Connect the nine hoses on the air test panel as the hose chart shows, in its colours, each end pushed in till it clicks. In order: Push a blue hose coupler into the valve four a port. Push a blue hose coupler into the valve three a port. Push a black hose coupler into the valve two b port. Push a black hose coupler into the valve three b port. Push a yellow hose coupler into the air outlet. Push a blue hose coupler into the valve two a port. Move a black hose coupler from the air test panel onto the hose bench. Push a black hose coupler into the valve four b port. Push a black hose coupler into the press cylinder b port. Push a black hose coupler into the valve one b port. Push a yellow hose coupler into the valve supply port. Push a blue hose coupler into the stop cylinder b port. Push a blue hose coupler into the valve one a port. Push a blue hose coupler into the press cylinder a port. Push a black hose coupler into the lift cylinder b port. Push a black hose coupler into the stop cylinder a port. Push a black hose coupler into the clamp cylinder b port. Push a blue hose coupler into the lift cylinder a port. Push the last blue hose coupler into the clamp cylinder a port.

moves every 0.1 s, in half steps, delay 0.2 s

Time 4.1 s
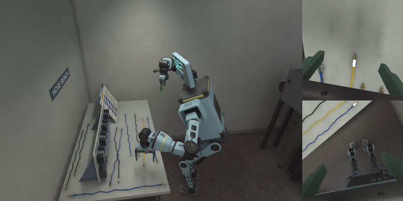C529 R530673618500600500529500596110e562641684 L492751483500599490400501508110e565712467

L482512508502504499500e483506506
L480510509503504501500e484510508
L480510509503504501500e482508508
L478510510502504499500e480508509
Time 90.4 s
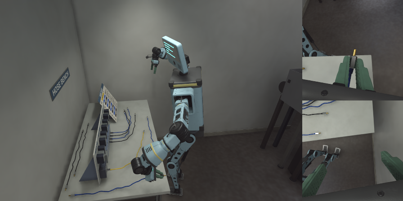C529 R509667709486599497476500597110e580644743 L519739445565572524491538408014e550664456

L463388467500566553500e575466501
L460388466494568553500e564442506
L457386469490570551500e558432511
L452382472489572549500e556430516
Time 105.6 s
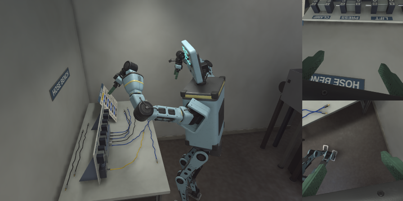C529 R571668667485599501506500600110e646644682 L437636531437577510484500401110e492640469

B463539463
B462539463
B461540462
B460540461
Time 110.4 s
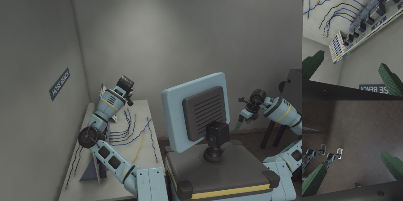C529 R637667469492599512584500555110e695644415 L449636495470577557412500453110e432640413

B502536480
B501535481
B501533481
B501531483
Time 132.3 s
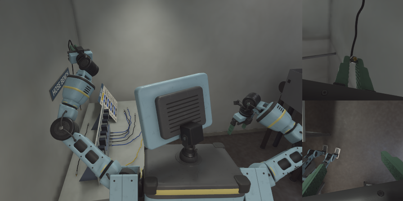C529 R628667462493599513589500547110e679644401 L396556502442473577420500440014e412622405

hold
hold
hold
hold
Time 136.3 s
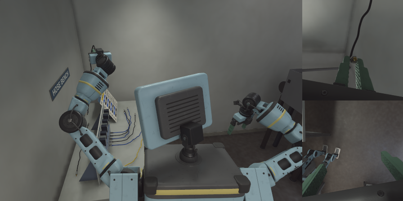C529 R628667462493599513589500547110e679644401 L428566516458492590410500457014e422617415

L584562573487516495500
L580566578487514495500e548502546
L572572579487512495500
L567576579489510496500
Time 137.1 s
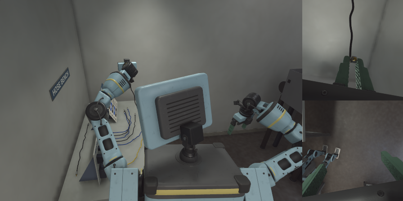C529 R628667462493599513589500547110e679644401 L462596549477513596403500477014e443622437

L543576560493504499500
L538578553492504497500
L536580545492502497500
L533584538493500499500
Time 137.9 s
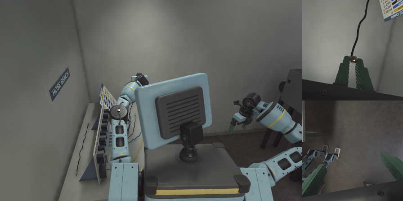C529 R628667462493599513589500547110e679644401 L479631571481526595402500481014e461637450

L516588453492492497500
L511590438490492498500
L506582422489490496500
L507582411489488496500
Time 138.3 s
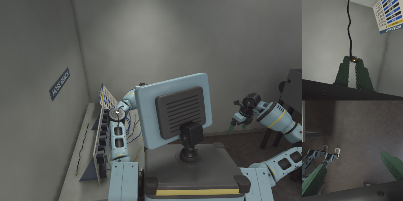C529 R628667462493599513589500547110e679644401 L483651564478533592403500476014e452641449

L508582404488486497500e461508487
L511584400487484495500e468508488
L510580398487484495500e476512491
L510582398487484495500e482516495
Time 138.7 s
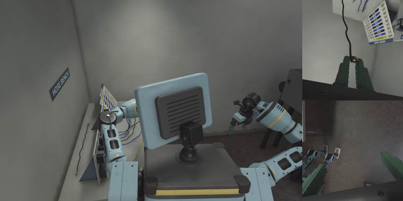C529 R628667462493599513589500547110e679644401 L486671542470542586406501467013e443643446

L512580397486484493500e488518499
L515584398484484494500e495524504
L516584400484484494500e501528506
L517584402485484491500e506532508
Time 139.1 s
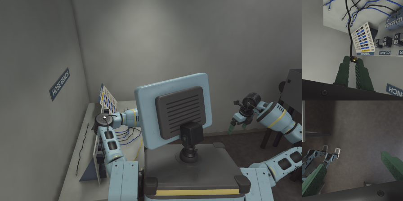C529 R628667462493599513589500547110e679644401 L488686522464550579409501458013e440647446

L517586404485484491500e509538511
L520588405486484493500e520530515
L521590407485486491500e530514517
L520590409487486491500e534510517
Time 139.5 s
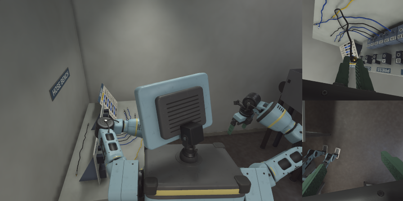C529 R628667462493599513589500547110e679644401 L491705501459560568415501448013e442654448

L519594412488486492500e534534515
L518598415488486492500e530558513
L517604422488488492500e527572510
L516606433490492493500e526578508
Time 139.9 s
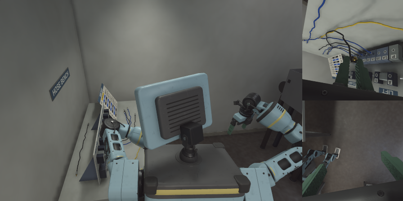C529 R628667462493599513589500547110e679643401 L495725482456568558421501439013e449662451

L513604448493494494500e525574502
L510602460e525570497
L506590475499498498500e522560494
L503580483e517552494
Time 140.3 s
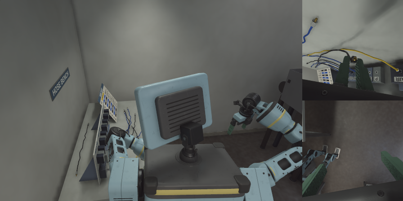C529 R628667462493599513589500547110e679644401 L498748468455574551425500434013e454678452

L501560493500502500500
L500542500
L499526503
L500516500
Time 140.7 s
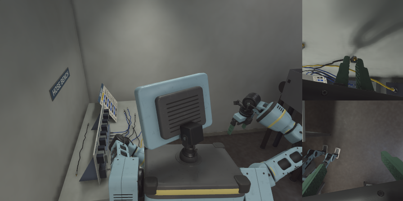C529 R628667462493599513589500547110e679644401 L499764466455574551425500434013e457687450

L500508500
hold
L500500500500500500500
hold
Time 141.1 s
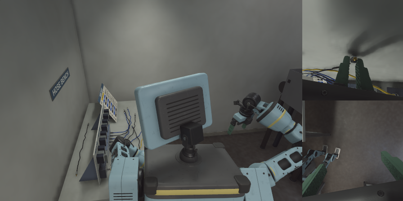C529 R628667462493599513589500547110e679644401 L499767466456573551424500434013e458688450

hold
L500500500500500500511
L502496499
L506488493
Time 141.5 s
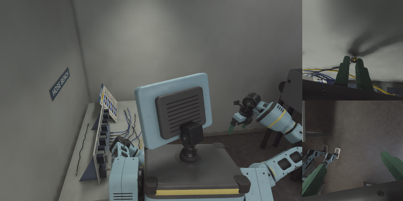C529 R628667462493599513589500547110e679644401 L499767466455573551424500434013e458688450

L509476491
L507456501499502498500
L500436520497504497500
L484420542494506496500e458426504
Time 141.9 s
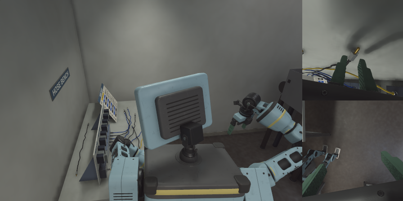C529 R628667462493599513589500547110e679644401 L500763465456574551424500435024e457685451

L470412560491508495500e438412495
L462408566490510493500e426414483
L454406563490510493500e421420472
L448404555490510493500e421426462
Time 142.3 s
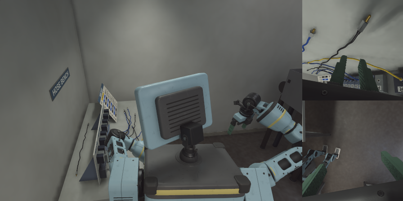C529 R628667462493599513589500547110e679644401 L496745475461578550421500439024e445668450

L442402551490512492500e420430451
L433402542488512492500
L427404533488510492500
L422406527488510492500
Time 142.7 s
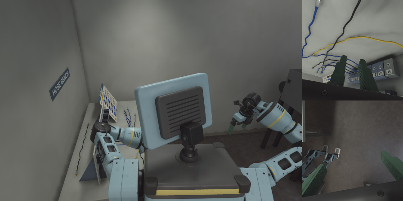C529 R628667462493599513589500547110e679644401 L483721487471584546415500447024e428654440

L420410522487512495500
L418410518487512495500
L418410513487512495500
L414410509487512495500e464478446
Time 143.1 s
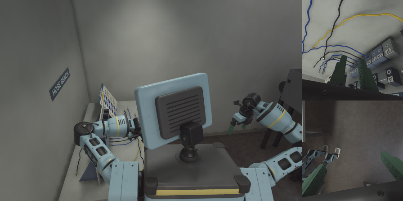C529 R628667462493599513589500547110e679644401 L465701492480589540411500455024e414647426

L413412507487512495500e475476454
L417416505487512495500
L423422505487510495500
L440444503489508496500
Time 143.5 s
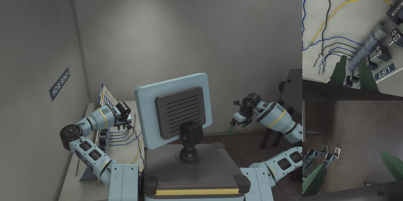C529 R628667462493599513589500547110e679644401 L447681494488594533407500463024e408642416

L461462502493504499500
L482482499
L496492500
hold
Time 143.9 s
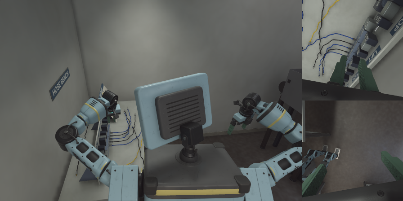C529 R628667462493599513589500547110e679644401 L438673494491596528406501467024e407641414

hold
hold
B499504495
B497511487
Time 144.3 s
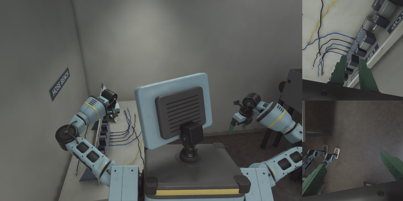C529 R628667462493599513589500547110e679644401 L438672494490596528406500467024e408641414

L497502499 B495519478
B494526470
B493530465
B492533463
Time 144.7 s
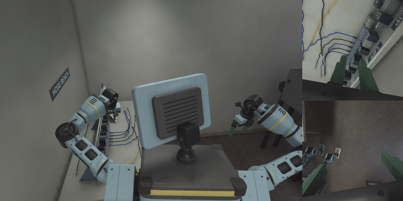C529 R626667452494599514592500540110e673644391 L438672499492596528403500474024e403641420

B492532463
B493530465
B494526470
L501500502 B495519477
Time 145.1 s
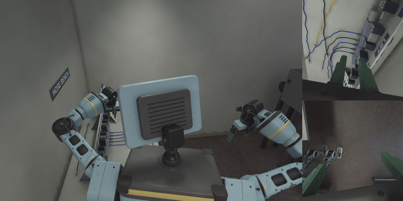C529 R620667439496599514596500530110e661644372 L439672506496596529401500485024e396641432

B497512486
B499504494
hold
hold
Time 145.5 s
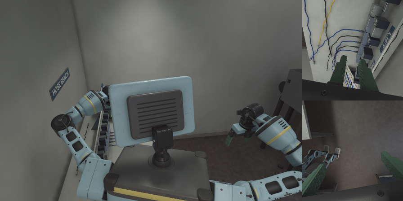C529 R618667435497599514597500526110e655644365 L440672508497596529401500488024e393641437

hold
hold
hold
hold
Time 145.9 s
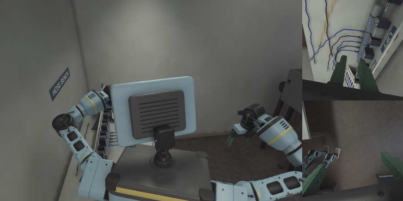C529 R619667435496599514597500526110e655644365 L440672508497596529401500488024e393641437

L502500499500502500500
hold
hold
L481502502497500499535
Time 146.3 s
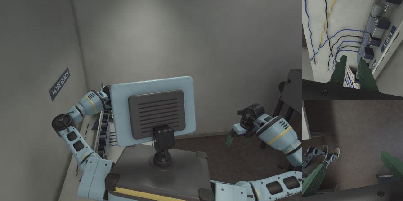C529 R619667435496599514597500526110e655644365 L440672508497596529401500489024e393641437

L460504503493498499500
L428506507486498498500
L403508509481498498500
L387512508479496497500
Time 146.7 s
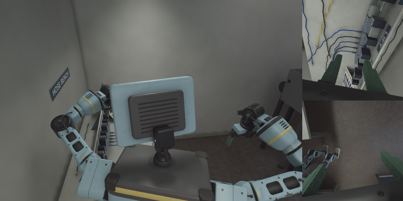C529 R619667435496599514597500526110e655644365 L432673509498597524401500488057e391642435

L383518505479496497500
L382524502479496497500
L384532496479496497500
L390546487477496497500e502508504
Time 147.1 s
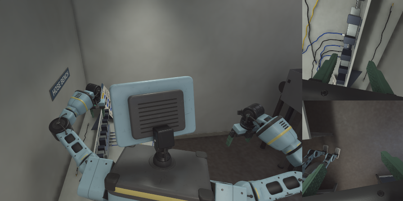C529 R619667435496599514597500526110e655644365 L407677510500600508401502486059e390645435

L402558479478496499500
L419574467479496497500
L436586457479498497500
L454598448477498497500
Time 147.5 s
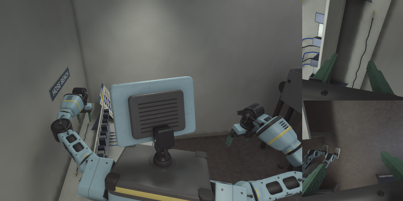C529 R619667435496599514597500526110e655644365 L386689506504600492401502483059e389649435

L470602445479496497500
L484606441479496497500
L489608439479496497500
L495606441479498497500
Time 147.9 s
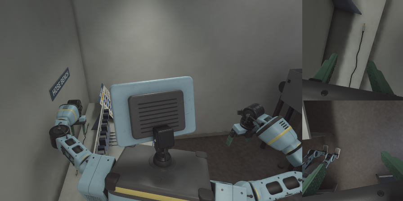C529 R619667435496599514597500526110e655644365 L378712495506597475402501480059e385658432

L497606442479498497500
L501608445478496495500
L500606452480496496500e513534514
L499598459483498497500
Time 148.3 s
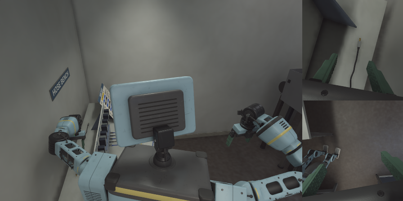C529 R619667435496599514597500526110e655644365 L378738481510590458403501478059e384666431

L496582467488498499500
L495560476493500499500
L498532490
L500514496
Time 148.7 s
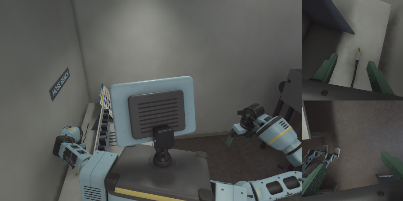C529 R619667435496599514597500526110e655644365 L377754475512586451403500477059e387673434

hold
hold
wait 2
L499508498500498500500
L502516495
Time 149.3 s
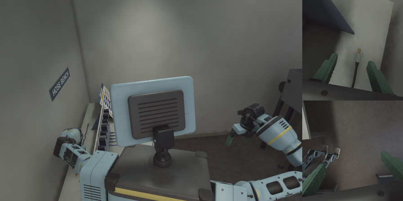C529 R619667435496599514597500526110e655643365 L377755474512587451403500477059e387674434

L504528489500498500500
L504538485500498500500
L503540488500498500500
L502536490
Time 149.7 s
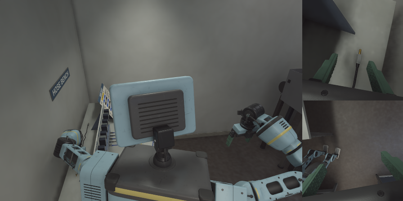C529 R619667435496599514597500526110e655643365 L377761472512587451403500475059e387676433

L503530492
L502524495
L500516496
L499510498
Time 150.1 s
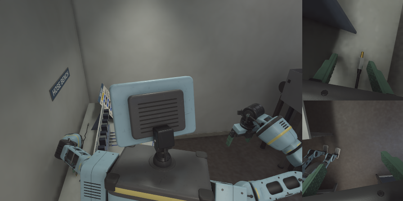C529 R619667435496599514597500526110e655643365 L378767470513586451403500475059e389680434

L500506500
hold
hold
L500500500500500500460
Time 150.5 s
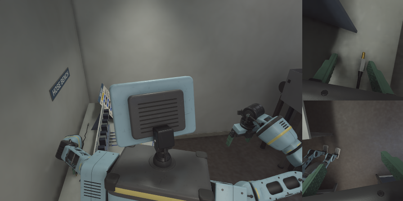C529 R619667435496599514597500526110e655643365 L378769470513586451403500475059e389680434

L500500500500500500460
L500500500500500500460
L500500500500500500463
hold
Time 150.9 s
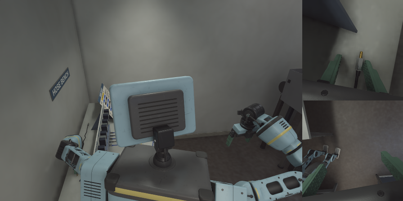C529 R619667435496599514597500526110e655643365 L378769470513587451403500475023e389680434

hold
hold
hold
R489504509503500501500 L499492503502502499500
R476508520505498502500 L499482507505506496500
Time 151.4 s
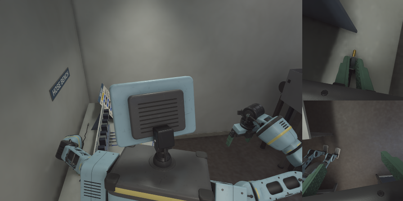C529 R619667435496599514597500526110e655643365 L378769470513587451403500475014e389680434

R457514535511494504500 L495464518510514493500
R439520550518492505500 L495448527516522491500
R431524560523490507500 L493428543522530490500
R427524562524488509500 L495416557526538490500
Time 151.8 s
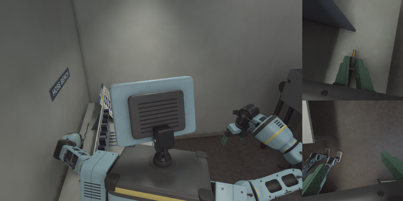C529 R608671444493597524595500530110e654642370 L377759475511590458401507488014e386676431

R428522559524488509500e493496532 L499406573529544491500
R433522555522490510500e489494534 L501402583531548497500
R451516542514494507500e491496528 L504404591534550502500e502462508
R467510528509496505500e492496521 L505402597534552506500e510460517
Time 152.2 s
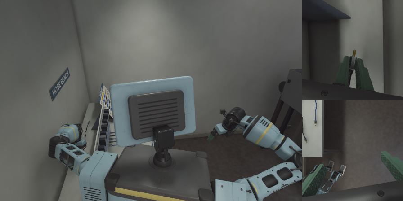C529 R595676455485592537593500537110e652641378 L377742488506596474402511519014e383668429

R484504514 L509404597532552512500
L511404596529552515500
L512398593527552521500
L512394589526550523500
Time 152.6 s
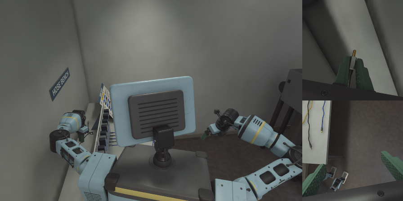C529 R591677459483590540592500539110e651641381 L379721509493600498417495556014e386660433

L515390581525548526500
L516386574523546527500
L515382561521546528500
L514376551521546530500
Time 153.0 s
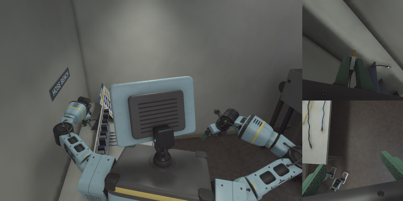C529 R591677459483590540592500539110e651641381 L382697527478595522446469578014e391652438

L517372541521544532500e506456493
L517370532520542535500
L514366520519540535500
L514368511516538539500
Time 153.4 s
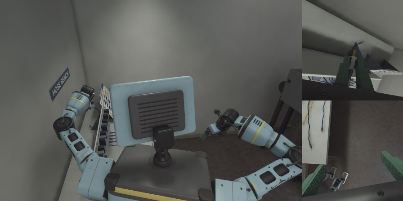C529 R591677459483590540592500539110e651640380 L385669536468583546484447584014e393643437

L515362504517536541500
L514364498517532541500
L513364490516530543500
L512364483516526545500e495464476
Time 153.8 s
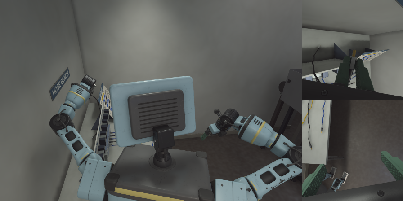C529 R591677459483590540592500539110e651641380 L388639537461565565523438575014e392636433

L511364477515522546500
L512364474515518548500
L513362470515514548500
L513364466514512549500
